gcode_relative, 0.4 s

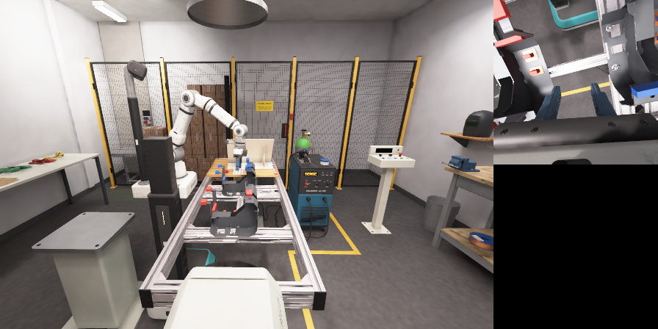R -102 -458 249, -1 7 -100, 99 -16 -3, 46. Base. Camera -1298 -544 638, 95 3 -30, 3 -100 0

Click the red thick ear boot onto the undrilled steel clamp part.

G91 G1 X93.1 Y21.2 Z-7.9 A-1.0 B0.1 C-4.4 S46.3
